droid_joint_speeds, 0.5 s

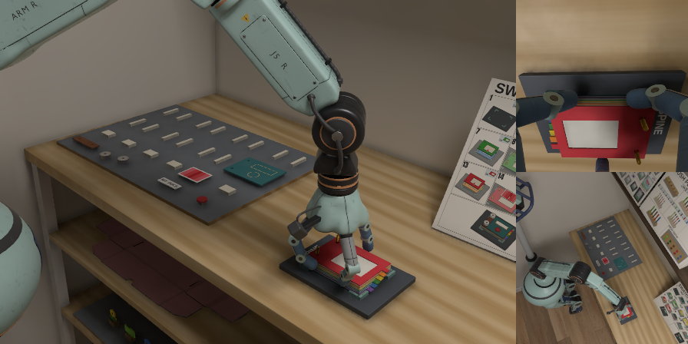R joints 48 47 86 11 39 -114, 374 -435 30, 5 -3 -100, 52 85 0, 90, tips 0 -36 137, 32 18 137, -75 44 144. Torso joints 272. Base. Camera -264 -878 580, 64 62 -44, 70 -71 2

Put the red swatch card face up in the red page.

[0.01, -0.06, 0.02, -0.01, 0.04, 0.00, 0.37, 0.000, 0.000, 0.000, 0.000, 0.000, 0.000, -0.002, 0.000, 0.000, 0.000, 0.000, 0.000, 0.000]
